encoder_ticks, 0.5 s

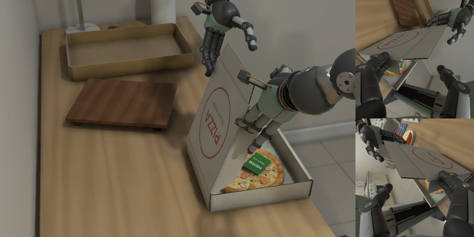R joints 101 70 -101 122 -38 33 -149, 455 -119 282, -1 82 -57, 59 -46 -67, 103, tips 0 -59 145, 23 59 147, 0 61 146, -23 101 130. L joints 92 65 -91 121 -41 29 -147, 459 84 281, -2 -82 -57, -60 -45 66, 104, tips 0 59 145, 23 -62 146, 0 -62 146, -23 -102 129. Torso joints 791. Base. Camera 817 842 791, -19 -81 -56, -97 23 -1
3194,2850,902,3434,1613,2427,357,103,0,-59,145,23,59,147,0,61,146,-23,101,130,3098,2793,1014,3428,1586,2382,375,104,0,59,145,23,-62,146,0,-62,146,-23,-102,129,791,0,0,2048

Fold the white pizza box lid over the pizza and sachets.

3144,2894,887,3458,1655,2473,305,86,0,-59,145,23,59,147,0,52,147,-23,103,128,3045,2838,1007,3464,1637,2425,336,92,0,61,145,23,-55,147,0,-54,147,-23,-102,129,791,0,0,2048
